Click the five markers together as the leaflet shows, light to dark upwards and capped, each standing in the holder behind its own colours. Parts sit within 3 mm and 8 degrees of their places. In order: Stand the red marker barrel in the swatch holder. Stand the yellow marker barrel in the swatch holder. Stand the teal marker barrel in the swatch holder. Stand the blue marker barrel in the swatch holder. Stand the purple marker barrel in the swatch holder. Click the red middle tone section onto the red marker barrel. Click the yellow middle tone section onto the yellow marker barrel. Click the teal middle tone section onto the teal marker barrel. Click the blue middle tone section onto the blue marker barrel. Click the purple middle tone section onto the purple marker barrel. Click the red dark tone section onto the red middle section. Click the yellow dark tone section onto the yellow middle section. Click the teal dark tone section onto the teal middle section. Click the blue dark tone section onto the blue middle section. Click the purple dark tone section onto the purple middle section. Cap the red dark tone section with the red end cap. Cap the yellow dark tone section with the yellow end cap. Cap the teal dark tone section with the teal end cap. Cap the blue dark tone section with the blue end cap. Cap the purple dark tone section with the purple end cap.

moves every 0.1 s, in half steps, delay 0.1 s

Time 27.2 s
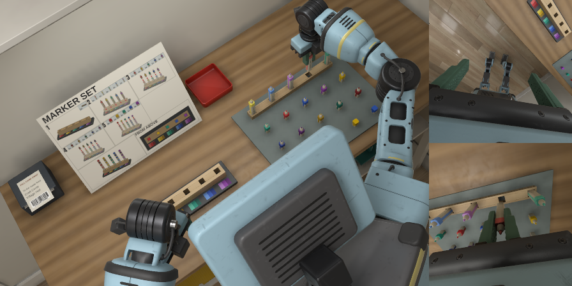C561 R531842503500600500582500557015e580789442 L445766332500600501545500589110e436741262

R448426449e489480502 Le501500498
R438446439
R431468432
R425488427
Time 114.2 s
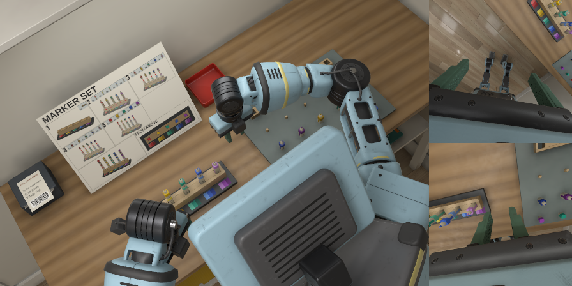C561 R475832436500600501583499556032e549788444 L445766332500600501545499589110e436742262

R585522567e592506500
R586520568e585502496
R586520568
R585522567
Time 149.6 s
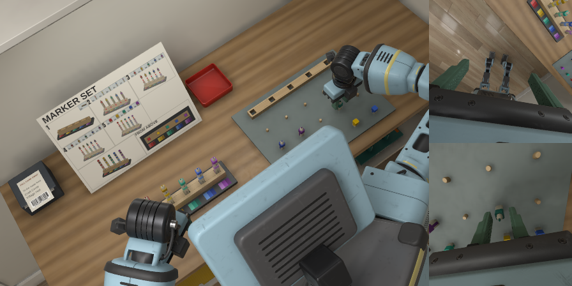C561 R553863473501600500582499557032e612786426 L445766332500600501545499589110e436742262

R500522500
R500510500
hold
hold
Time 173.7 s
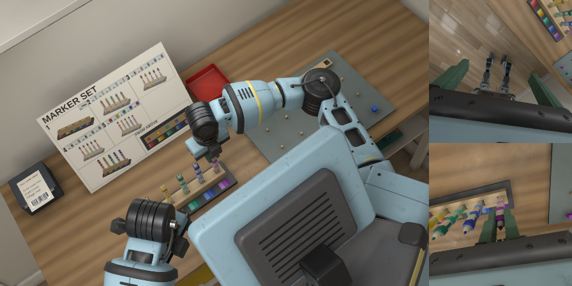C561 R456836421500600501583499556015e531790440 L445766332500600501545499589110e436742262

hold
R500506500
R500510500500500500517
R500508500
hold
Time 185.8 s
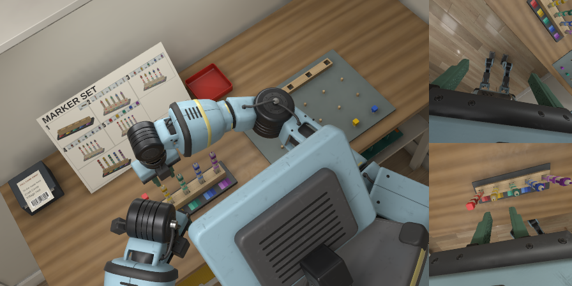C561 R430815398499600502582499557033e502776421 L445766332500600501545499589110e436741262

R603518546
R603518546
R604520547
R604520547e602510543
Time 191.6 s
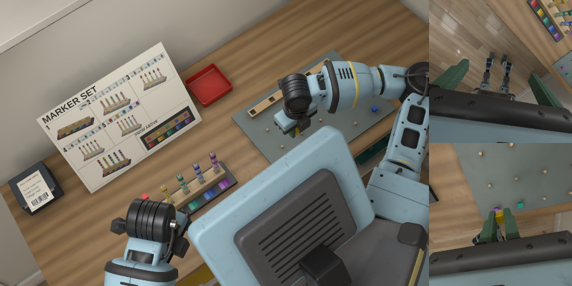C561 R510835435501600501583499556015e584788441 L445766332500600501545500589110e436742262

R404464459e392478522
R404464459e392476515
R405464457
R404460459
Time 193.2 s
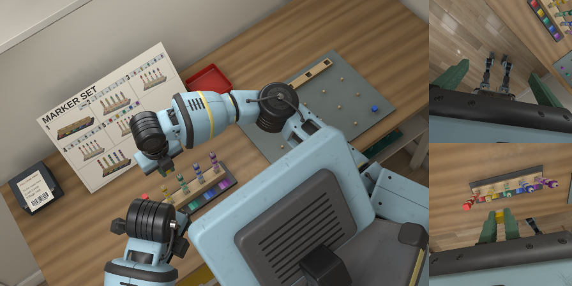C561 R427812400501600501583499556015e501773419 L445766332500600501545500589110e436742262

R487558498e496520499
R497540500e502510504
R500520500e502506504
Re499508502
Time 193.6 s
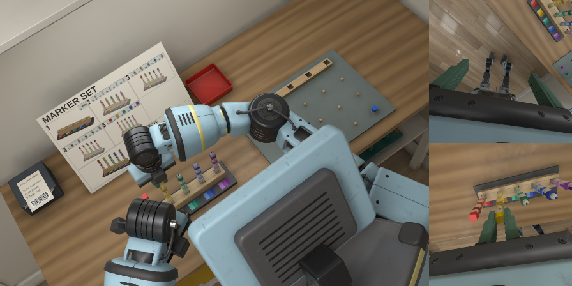C561 R423824398500600502582499557015e498778416 L446766332500600501545500589110e436742262

hold
hold
hold
hold
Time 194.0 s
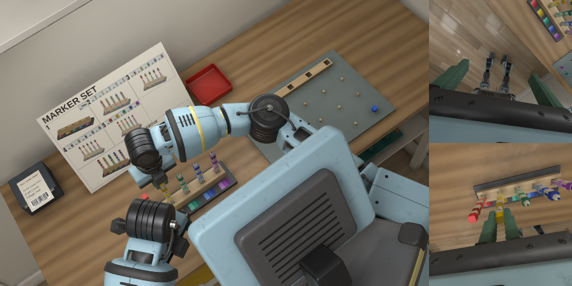C561 R423825398500600502582499557015e497778416 L445766332500600501545499589110e436742262

R497506500
R497510500
R498514499
R498516499
R500518500
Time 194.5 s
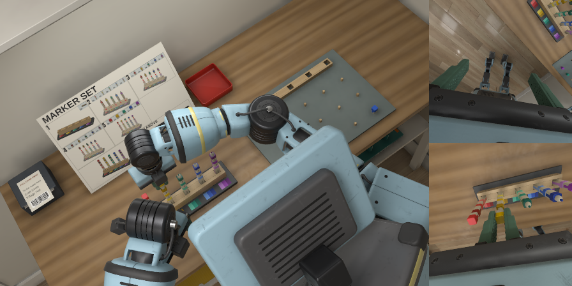C561 R422827398500600502582499557015e497780416 L445766332500600501545499589110e436742262

R500520500
R500522500
R500522500
R500520500
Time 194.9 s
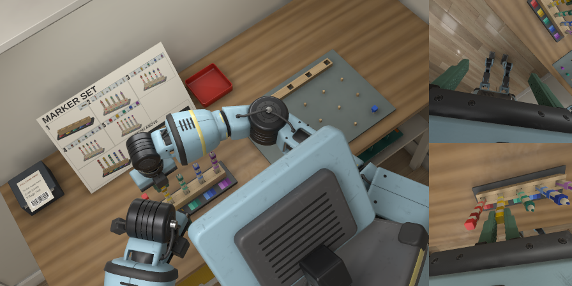C561 R422830398500600502582499557015e497781417 L445766332500600501545499589110e436742262

R499518502
R499504502
R500490503
R500488500
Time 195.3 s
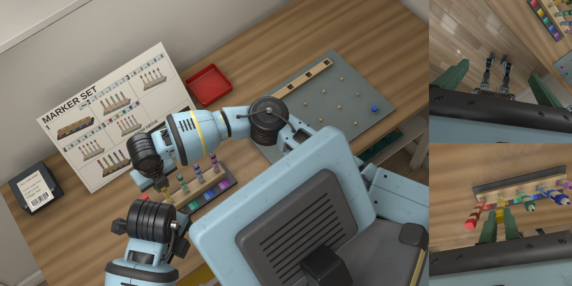C561 R422830398500600502582499557015e497781417 L445766332500600501545499589110e436742262

hold
hold
R500498500
hold
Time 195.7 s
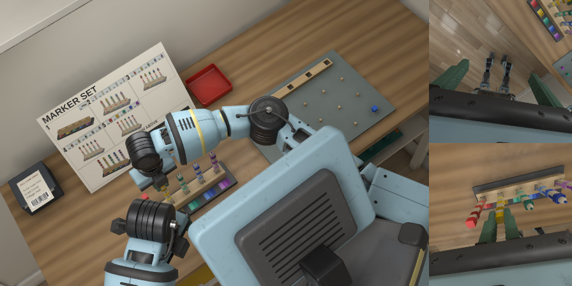C561 R422828398500600502582499557015e497781416 L445766332500600501545499589110e436742262

hold
R500506500
R500512500500500500518
hold
hold
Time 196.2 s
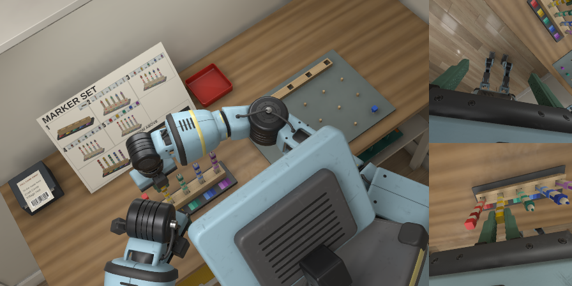C561 R422830398500600502582499557023e497781417 L445766332500600501545499589110e436742262

hold
R500496500
R503476502
R511454506e511468506
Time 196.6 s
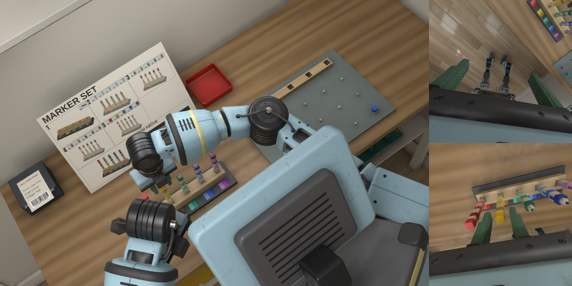C561 R423828398500600502582499557033e497781417 L445766332500600501545499589110e436742262

R536440512e531462525
R563438522e547472544
R585460530e568488560
R596482536e580498564
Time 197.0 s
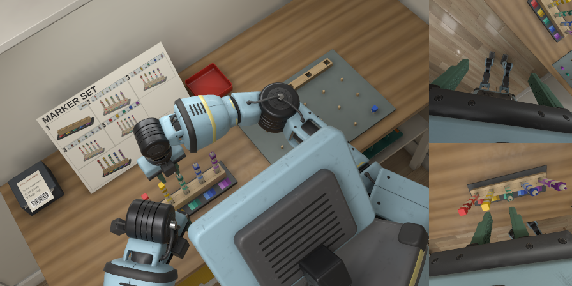C561 R432817401500600502582499557033e503775422 L445767332500600501545499589110e436742262

R600498536e588504562
R603512536
R603518536
R600520536
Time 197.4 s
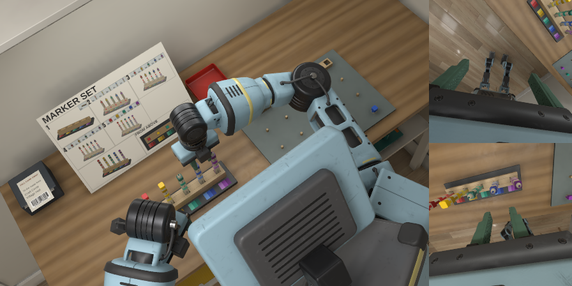C561 R454817409499600502582500557033e523776435 L445766332500600501545499589110e436742262

R598522535
R598522535
R598520535
R601520535e607512514
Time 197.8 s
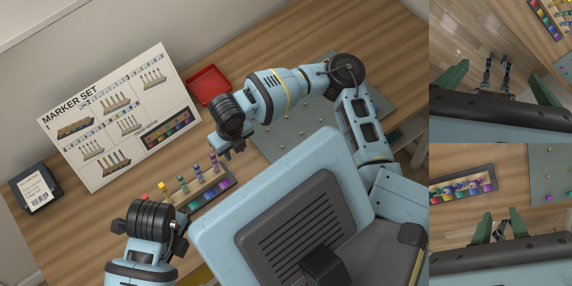C561 R476821416500600501582500557033e544780443 L445766332500600501545499589110e436742262

R601522535
R598520535501500498500
R598522535
R597522537
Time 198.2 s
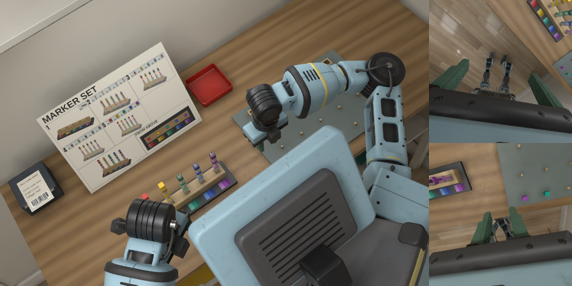C561 R501826425500600501582499557033e575785443 L445766332500600501545499589110e436742262

R596528536
R592536533
R587548530
R580562529
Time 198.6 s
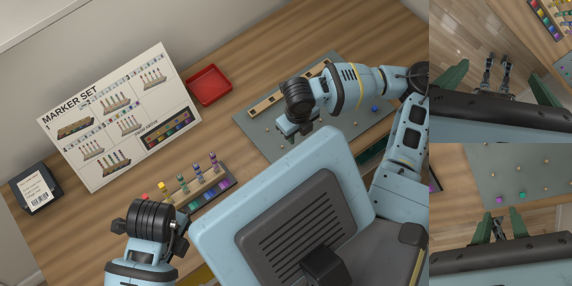C561 R521835432500600501582499557033e598789435 L445766332500600501545499589110e436742262

R564576525e567512463
R547582517e544510470
R527578510e525504483
R514570505e505502496
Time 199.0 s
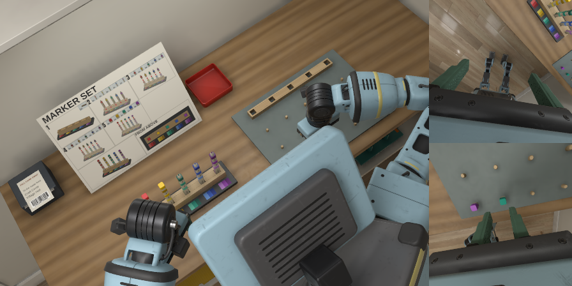C561 R532850436501600501582499557033e608790429 L445766332500600501545499589110e436742262

R505552504500502500500
R502534501
R501518498
R500504500
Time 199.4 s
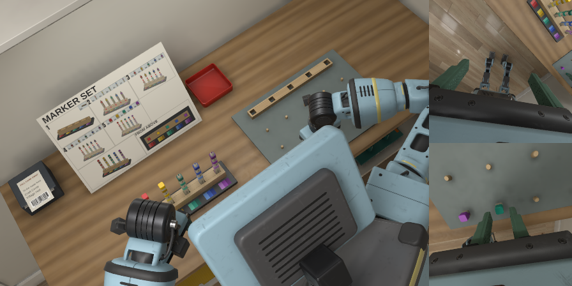C561 R533860436501600501583499556033e609790429 L445766332500600501545499589110e436742262

hold
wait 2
R499518502
R498534503
R497532500
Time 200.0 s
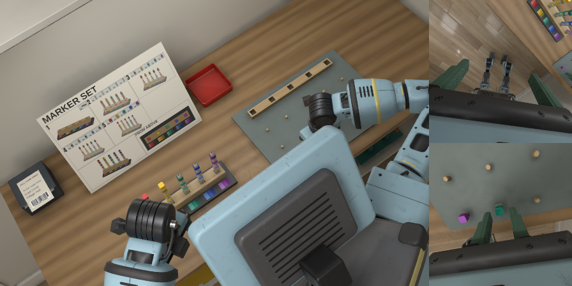C561 R533863436501600501583499556033e608790429 L445766332500600501545499589110e436742262

R497522500
R500512500
hold
hold
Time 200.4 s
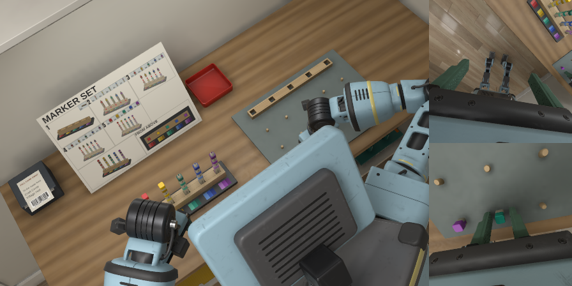C561 R533867436501600501583499556033e607790430 L445766332500600501545499589110e436742262

R500500500500500500468
hold
hold
hold
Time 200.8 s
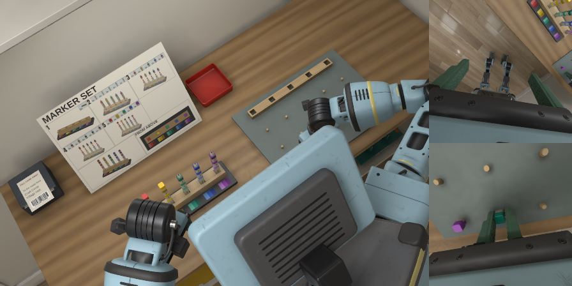C561 R533867436501600501583499556015e607790430 L445766332500600501545499589110e436742262

hold
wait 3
R500474500
R498446499
R489424494
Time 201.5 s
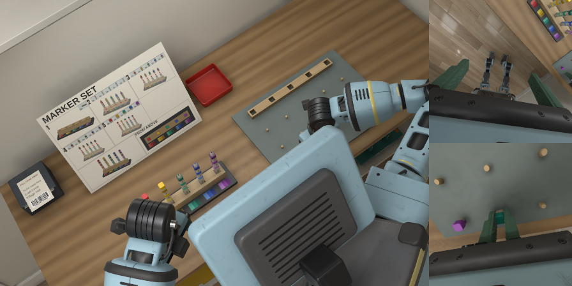C561 R533863436501600501583499556015e608790429 L445766332500600501545500589110e436742262

R474410491
R456410485
R438418479
R425432474
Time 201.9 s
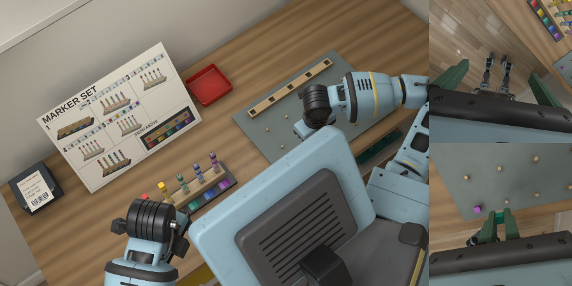C561 R526844434500600501583499556015e601789434 L445766332500600501545500589110e436742262

R416442473
R411452472500498500500
R407460468
R405464467e392480525
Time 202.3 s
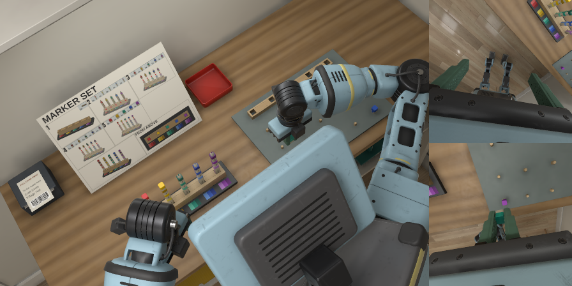C561 R507832428501600501582498557015e579787443 L445766332500600501545500589110e436742262

R404466469e392474515
R404466469e394474506
R405468470e397478499
R404466469e397478491
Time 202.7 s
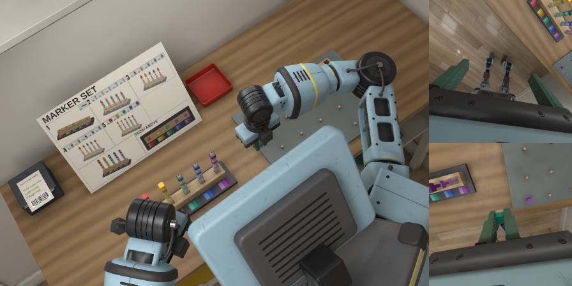C561 R488825422501600501582498557015e561783445 L445766332500600501545500589110e436742262

R404468469e399478483
R404468469e402478475
R404468469e404478469
R404472469e408480462
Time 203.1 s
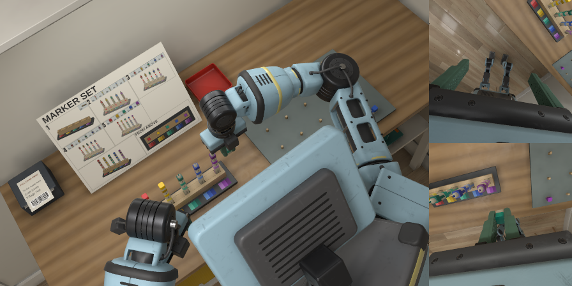C561 R466818416501600501582498557015e538777441 L445766332500600501545500589110e436742262

R402478468e409480455
R402496468e411486449
R407510471
R431534479
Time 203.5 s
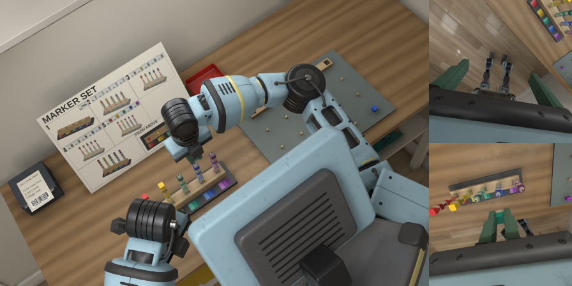C561 R442814408501600502582498557015e512773429 L445766332500600501545500589110e436742262

R459550488
R482548497
R494534501
R500518500
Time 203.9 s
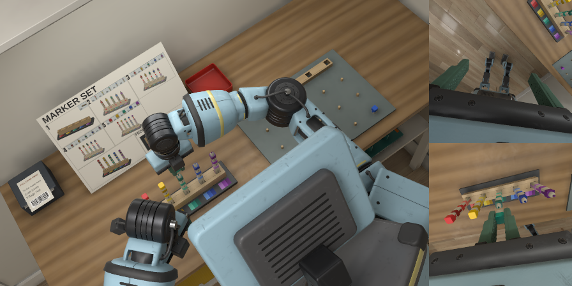C561 R434823406501600502582498557015e508778426 L445766332500600501545500589110e436742262

hold
R500502500
hold
hold
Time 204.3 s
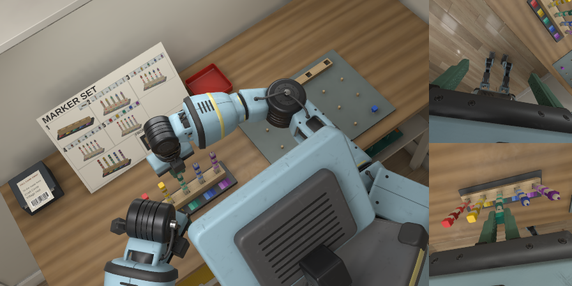C561 R434824406500600502582498557015e508778426 L445766332500600501545499589110e436742262

hold
R498504499
R497510498
R497516498
R497518500
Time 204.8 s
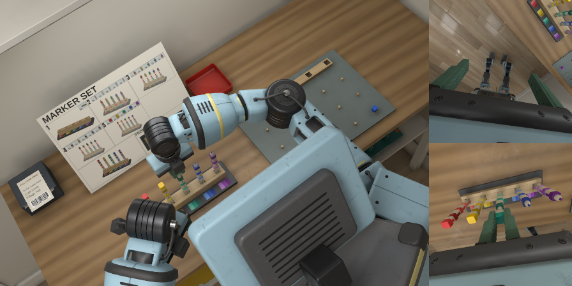C561 R434826405501600502582498557015e508779426 L445766332500600501545499589110e436742262

R499518502
R500518500
R500520500
R500522500
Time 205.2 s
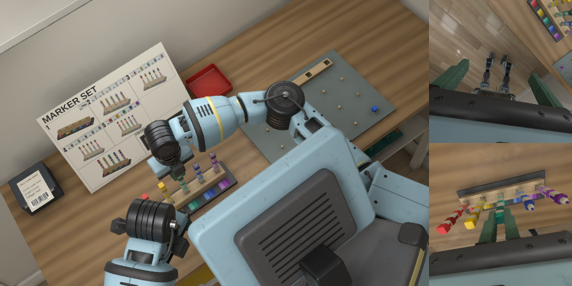C561 R434830405500600502582498557015e508781426 L445766332500600501545499589110e436742262

R502520501
R502516501
R500502503
R499490502
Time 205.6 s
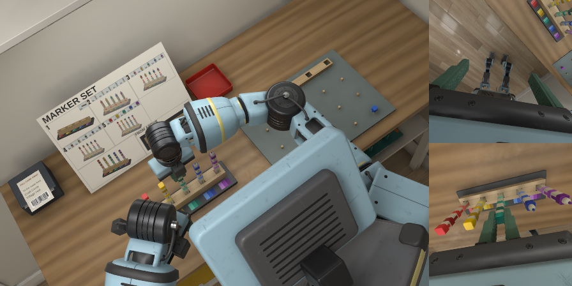C561 R434830405500600502582499557015e508781426 L446766332500600501545499589110e436742262

R500486500
hold
hold
hold
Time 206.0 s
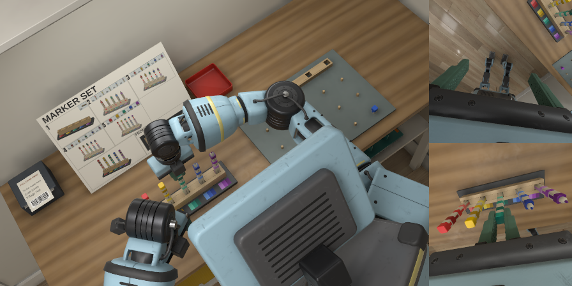C561 R434828405501600502582498557015e508781426 L445766332500600501545499589110e436742262

hold
R499506502
R500512500500502500518
hold
hold
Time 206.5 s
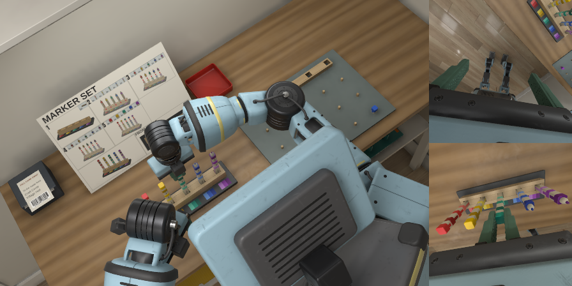C561 R434830405501600502583498556024e508782426 L445766332500600501545499589110e436742262

hold
R500496500
R503474502e503478500
R511450506
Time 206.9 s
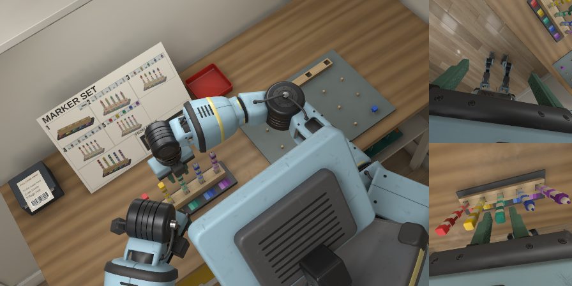C561 R434830405500600502583498556033e508781426 L445766332500600501545499589110e436742262

R540440517
R570446529500498500500
R589466541
R598492545
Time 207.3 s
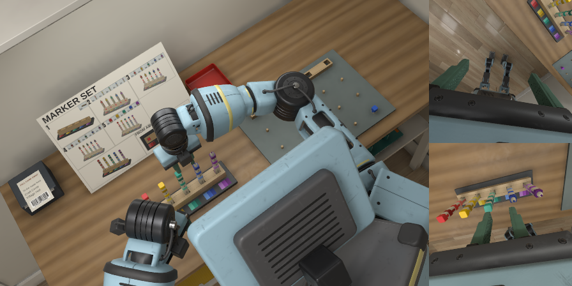C561 R444817410500600502582499557033e520776434 L445766332500600501545499589110e436742262

R601512545
R601522545e601514542
R601526545e605514533
R601526545
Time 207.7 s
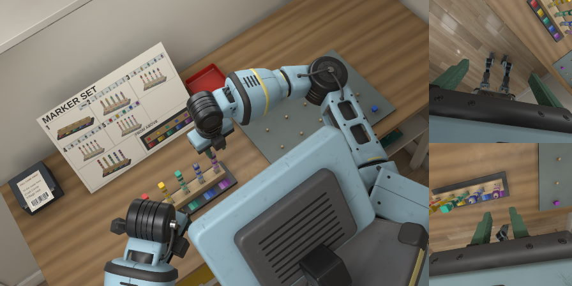C561 R464819418500600502582499557033e536778441 L445766332500600501545499589110e436742262

R598528545
R597528544
R598528542
R600526543
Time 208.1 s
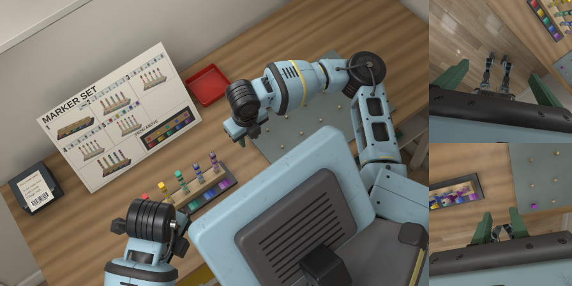C561 R486825428500600502582499557033e560783445 L445766332500600501545499589110e436742262

R598526545
R598528545
R597528544
R597526544
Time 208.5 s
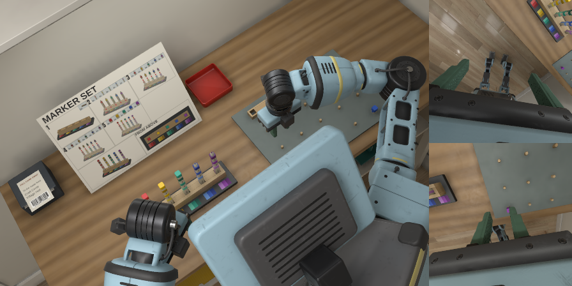C561 R508831437500600501582499557033e584787441 L445766332500600501545499589110e436742262

R598526545e595514458
R600526543e589518454
R598526542
R597526544
